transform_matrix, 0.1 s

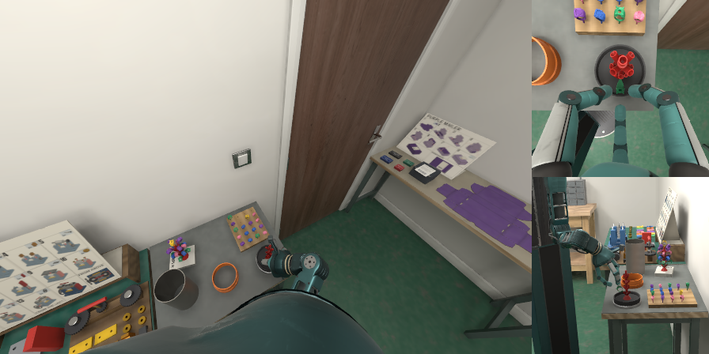R 355 78 103, 27 28 -92, 35 -92 -17, 30, tips 0 -23 152, 20 11 153, -20 12 152. Base. Head 20 47. Camera 105 27 880, 64 23 -73, 34 -94 0
matrix: 0.895 0.354 0.271 0.355 0.279 -0.919 0.280 0.078 0.348 -0.175 -0.921 0.103; gripper: 0.030; thumb: 0.000 -0.023 0.152; index: 0.020 0.011 0.153; middle: -0.020 0.012 0.152
base: 0.000 0.000 0.000
head: 0.348 0.819

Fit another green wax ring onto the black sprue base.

matrix: 0.874 0.391 0.291 0.360 0.322 -0.911 0.257 0.088 0.365 -0.131 -0.922 0.135; gripper: 0.029; index: 0.019 0.011 0.153; middle: -0.021 0.012 0.152
head: 0.350 0.820
